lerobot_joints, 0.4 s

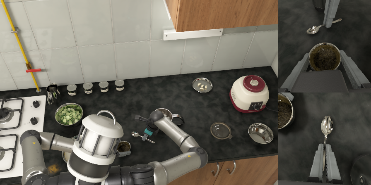R joints 40 63 -51 105 75 -74 155, 399 -247 15, 14 23 -96, 85 -53 0, 6. L joints 76 22 -114 118 16 -45 72, 347 -130 26, 39 -63 -67, -85 -53 0, 71. Torso joints 264. Camera -421 -118 1378, 64 -8 -77, -12 -99 0
{"right_j1.pos": 40.3, "right_j2.pos": 63.2, "right_j3.pos": -50.9, "right_j4.pos": 104.9, "right_j5.pos": 75.1, "right_j6.pos": -74.3, "right_j7.pos": 155.5, "right_grip.pos": 7, "left_j1.pos": 76.3, "left_j2.pos": 21.8, "left_j3.pos": -114.2, "left_j4.pos": 117.7, "left_j5.pos": 15.7, "left_j6.pos": -44.6, "left_j7.pos": 72.4, "left_grip.pos": 88, "t1.pos": 264.0}

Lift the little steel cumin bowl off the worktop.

{"right_j1.pos": 40.3, "right_j2.pos": 63.2, "right_j3.pos": -50.9, "right_j4.pos": 104.9, "right_j5.pos": 75.1, "right_j6.pos": -74.3, "right_j7.pos": 155.5, "right_grip.pos": 27, "left_j1.pos": 76.3, "left_j2.pos": 21.8, "left_j3.pos": -114.2, "left_j4.pos": 117.7, "left_j5.pos": 15.7, "left_j6.pos": -44.6, "left_j7.pos": 72.4, "left_grip.pos": 77, "t1.pos": 264.0}
